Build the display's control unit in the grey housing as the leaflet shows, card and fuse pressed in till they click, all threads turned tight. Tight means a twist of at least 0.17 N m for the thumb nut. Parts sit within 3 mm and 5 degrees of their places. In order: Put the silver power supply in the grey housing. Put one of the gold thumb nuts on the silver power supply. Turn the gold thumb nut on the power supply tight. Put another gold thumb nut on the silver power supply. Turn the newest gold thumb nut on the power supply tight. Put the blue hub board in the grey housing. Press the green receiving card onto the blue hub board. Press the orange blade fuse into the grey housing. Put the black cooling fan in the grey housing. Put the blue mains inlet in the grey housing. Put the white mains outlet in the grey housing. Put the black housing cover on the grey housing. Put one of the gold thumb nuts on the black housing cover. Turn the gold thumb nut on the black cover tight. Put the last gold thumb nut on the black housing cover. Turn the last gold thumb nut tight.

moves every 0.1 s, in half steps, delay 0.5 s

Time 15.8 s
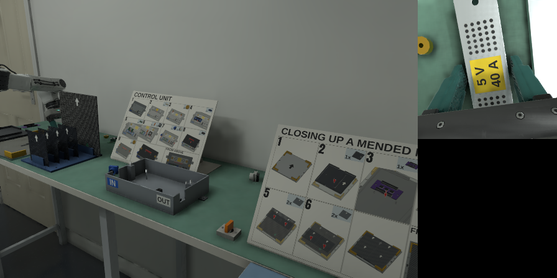C517 R315608636537590479449500414063e283532569

R500500500500500500490
R500500500500500500490
R500498500500500500490
hold
hold
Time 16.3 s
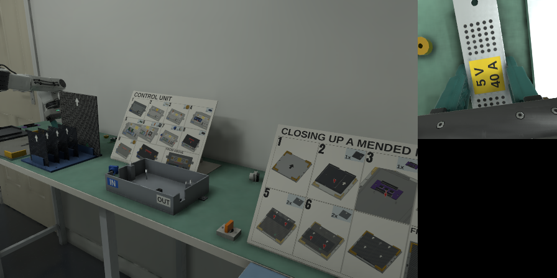C517 R315608635537590478449500414050e283532569

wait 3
R500488500
R500474500
R500456500
R500438498
R502418498
R506404498500498500500
R512398498500494500500
R518392497500492500500
R524392495500492500500
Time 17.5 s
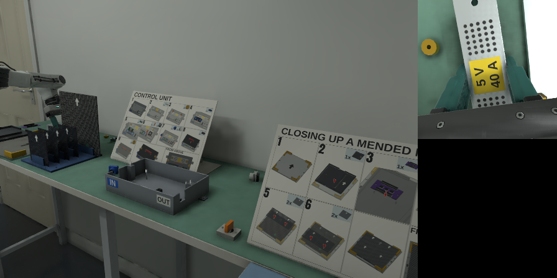C517 R315602635537590478449500414050e284530568

R528394493500490500500
R532394493500488500500
R532394493500486500500e498450488
R532396491500486498500
R534396491500488498500
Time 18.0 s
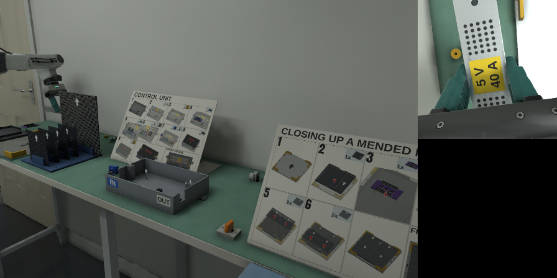C517 R318575635538591480453500412050e286515565

R534394491500490500500
R532398491500490500500
R526416491
R518440493500496498500
R508468498
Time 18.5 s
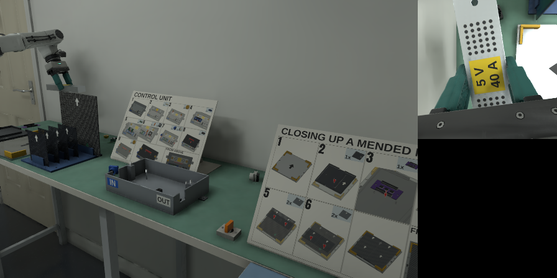C517 R327547633540590485464500407050e286501561

R502488500
R500498500
hold
hold
B503495495
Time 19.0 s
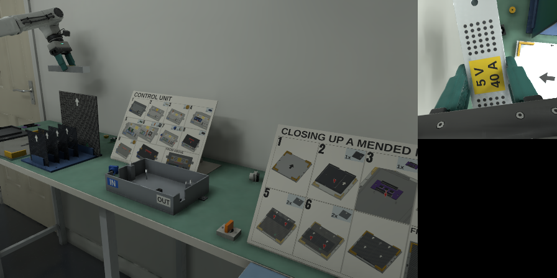C517 R333526631541591488470501404050e283488561

B509487485
B515478475
B519469466
B523462458
B527456451
B530451446
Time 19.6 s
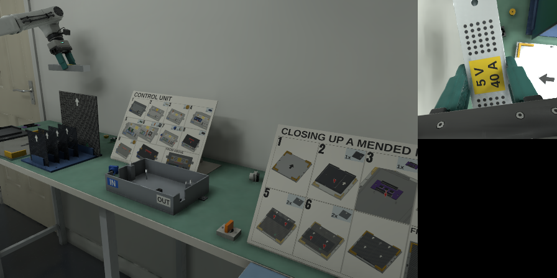C517 R335525630541590487470501405050e285488560

B532448443
B533446441
B532447442
B531450445
B528454449
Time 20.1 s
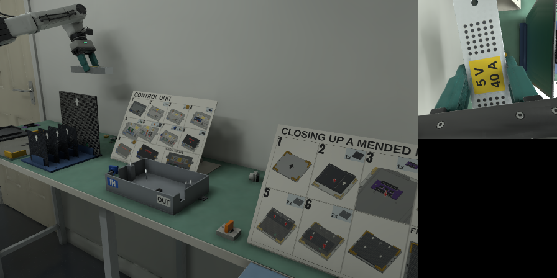C517 R376526600539590482456500410050e315488538

B525459455
B521466463
B516475473
B510485483
B504494492
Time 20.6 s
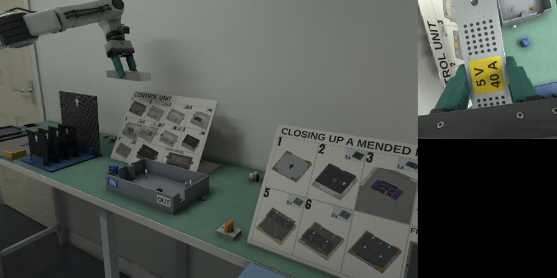C517 R429526543534590474438500422050e356488497

hold
hold
hold
hold
hold
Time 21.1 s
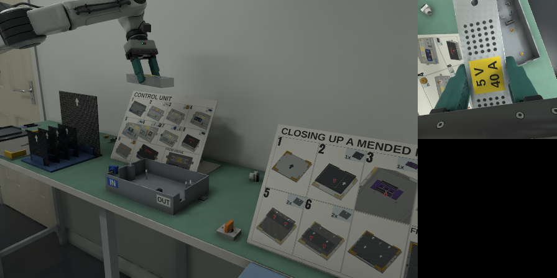C517 R453526506530591470428501430050e375488469

R506524492500498500500 B500500500
R511556482500496500500
R519582473500492500500
R521590471500488498500
R525598467500488500500
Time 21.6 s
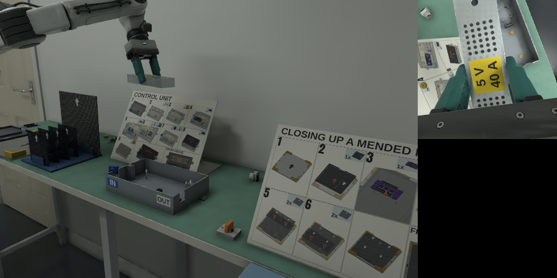C517 R453526505530590470428500431050e375488468

R525600465500486500500
R523600467500486500500
R523598465500486498500
R523598465500488498500
R521594467500490500500
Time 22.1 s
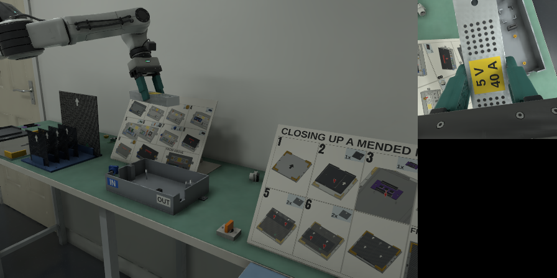C517 R457542500532590471432501427050e375497464

R517576473500492500500
R511554482500494500500
R506526490
hold
hold
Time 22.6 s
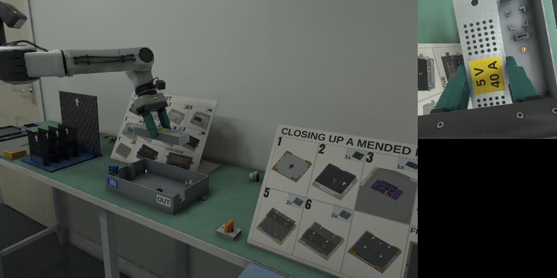C517 R464570490535590475442500419050e374513460

hold
hold
R500516500
R500538500
R500550500
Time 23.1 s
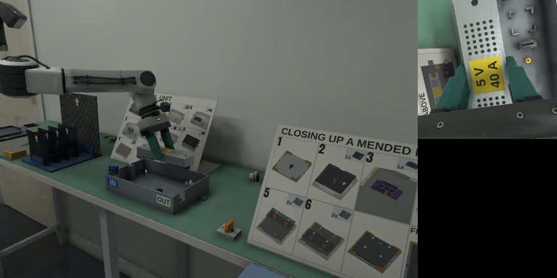C517 R466583486536590477445500416050e374520460

R500544500
R500532500
R498520500
R498508500
hold
hold
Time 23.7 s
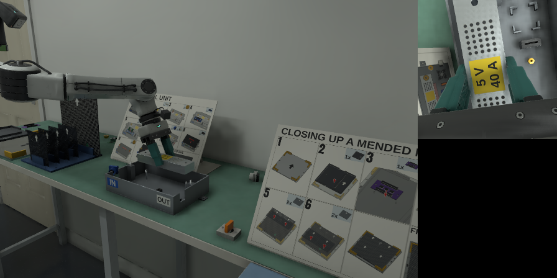C517 R467590486536590477445500416050e374524461

hold
R500496500
hold
hold
hold
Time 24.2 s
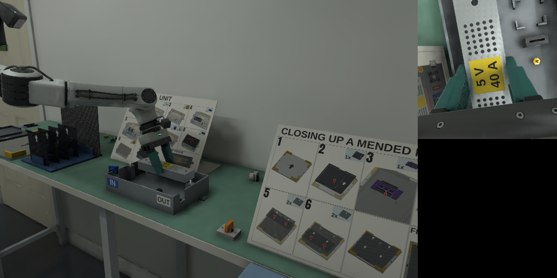C517 R467596486536590477445500416050e374527462

R498500500
R498504500
R498508498
R500508500
R500508500
R500506500
R500506500
R500506500
R498508500
R498506500
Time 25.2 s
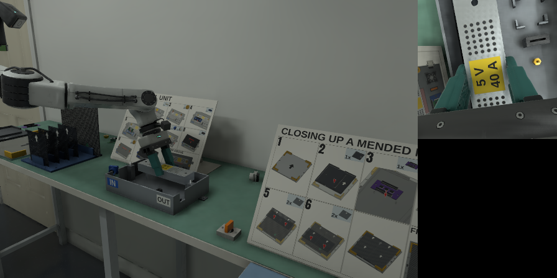C517 R467598486536590477445500416050e374528462

R500506500
R500508500
R500508500
R500508502
R498508502
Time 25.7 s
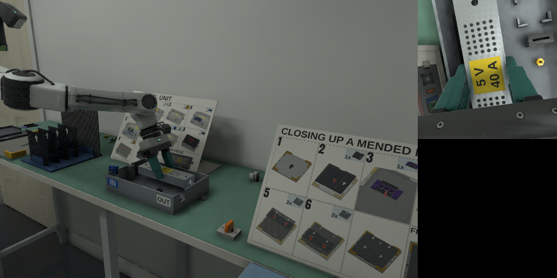C517 R467601486536590477445500416050e374529462

R498508500
R500506500
R500506500
R500506500
R500506500
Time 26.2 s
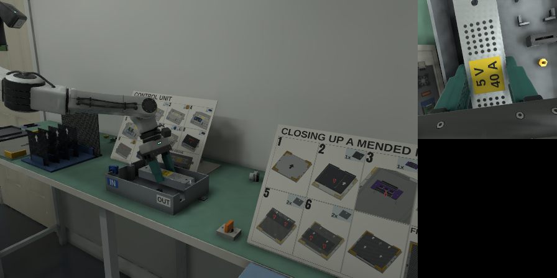C517 R467603486536590477445500416050e374531463

R500506500
R498502500
hold
hold
R500502500500500500510
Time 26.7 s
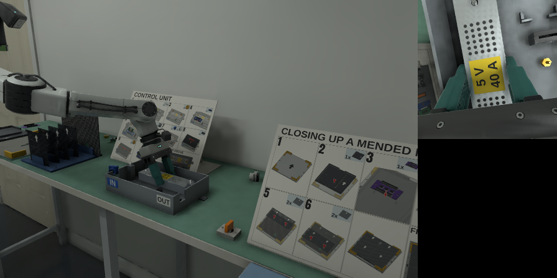C517 R467606486536590477445500416050e374532464

R500502500500500500507
hold
hold
hold
hold
R500496500
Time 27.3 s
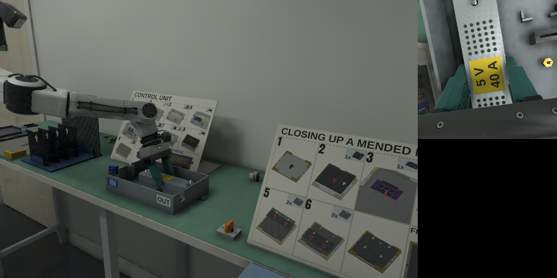C517 R467607486536590477445500416050e374532464

R500490500
R500480500
R498466500
R500452500
R500440500
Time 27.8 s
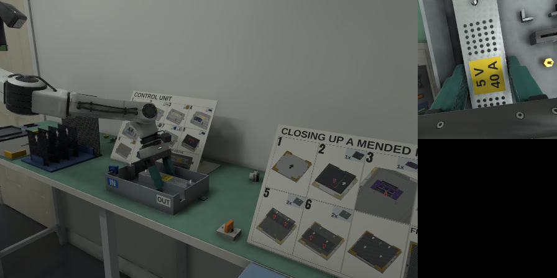C517 R467607486536590477445500416057e374533464

R500434500
R498440498
R500454498
R500474500
hold
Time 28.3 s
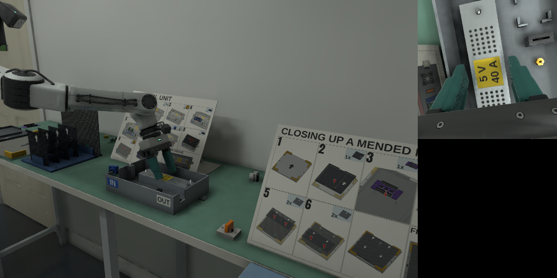C517 R467599486536590477445500416057e374529463

hold
hold
R483482519500498500494
R463462539500496498500
R450444556502492498500e487474476
